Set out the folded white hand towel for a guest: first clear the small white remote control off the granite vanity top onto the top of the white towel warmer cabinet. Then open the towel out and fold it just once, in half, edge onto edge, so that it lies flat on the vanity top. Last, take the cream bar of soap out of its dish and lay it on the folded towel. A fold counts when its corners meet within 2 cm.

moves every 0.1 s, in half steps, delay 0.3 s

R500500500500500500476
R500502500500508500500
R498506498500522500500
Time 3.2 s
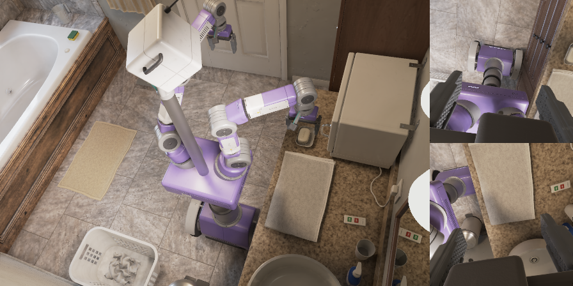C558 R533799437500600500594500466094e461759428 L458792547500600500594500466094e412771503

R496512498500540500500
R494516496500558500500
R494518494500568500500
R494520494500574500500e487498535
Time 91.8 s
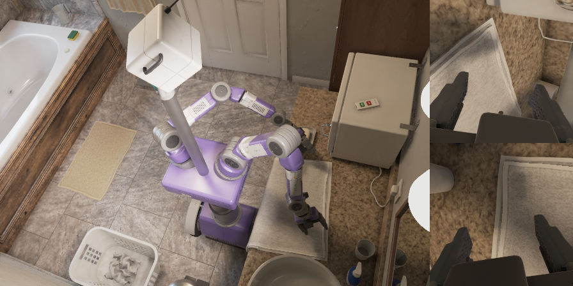C558 R543900370536590474407533485080e513779413 L546896464556564448543424451080e448829516

R503512566493456538500 L465476515498508504500
R501514566495456536500 L465476515498508504500
R499516568499454536500 L463476515498510504500
R501518570504454532500 L458474519498512504500
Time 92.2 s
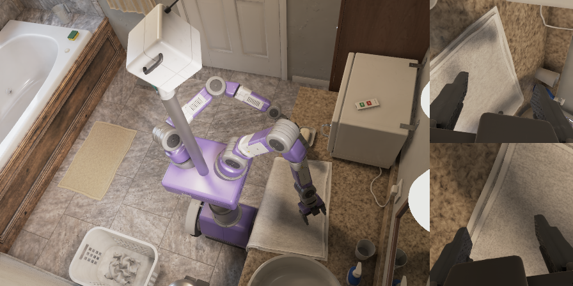C558 R543902384517596478412505453080e513777418 L538890468551565444541424450080e443826522

R503522572512454527500 L454474523500512506500
R501528572520452522500 L450470526500514506500
R501530570525452520500 L448470526498516506500
R501528570527454518500 L448472524498514506500e466498526
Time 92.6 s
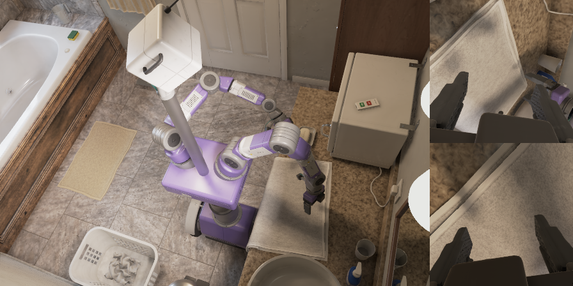C558 R544906399500598481435485425080e514779416 L529885472545566439540425448080e436823528

R501528566525458516500 L454474525498512506500
R498526550519468511500 L464480519498510504500
R497526536514480507500 L477488510500508502500
R494528524508490505500 L490494505500504502500
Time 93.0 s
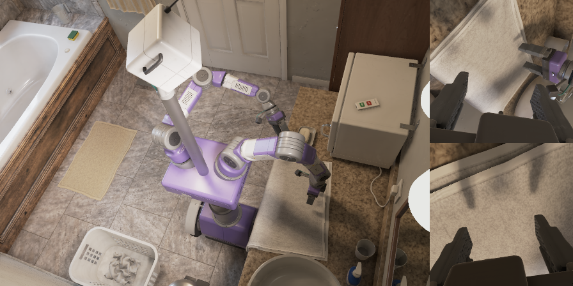C558 R544912415489599497467494406080e518785411 L518878477535567434537426445080e428821534

R491530515e517526493 L496498502
R491530511
R491526511
R495516508
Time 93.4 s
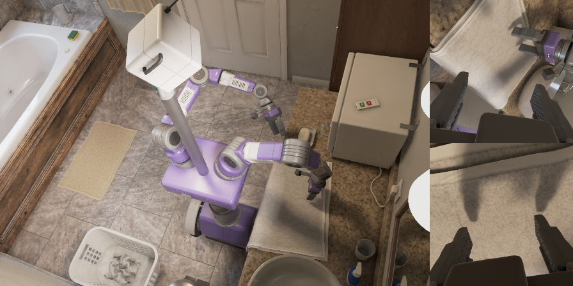C558 R543918422483599504481501402080e523792407 L514876480531567432536426443080e424820536

hold
L500500500
hold
hold
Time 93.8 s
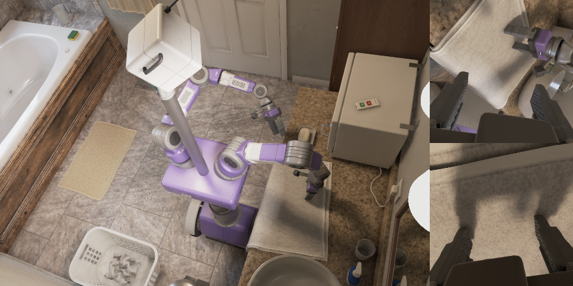C558 R541923424483598504480501402080e526796408 L513876480531567432536426444080e424820536

R500502500
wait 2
R502500498
R518502497500502500500
R534502495500504500500
R543502493500506500500
